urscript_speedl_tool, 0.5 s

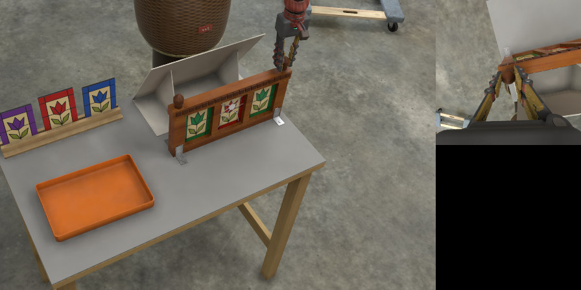R 316 1111 1344, 2 100 0, -94 2 -35, 29. Base. Camera 1354, 7 75 66, 100 -9 0

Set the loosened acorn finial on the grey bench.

speedl(in_tool([0.005, -0.001, -0.056, 0.00, 0.00, 0.06]), a=5)
rq_move(254)
set_base([0.000, 0.000, 0.000])
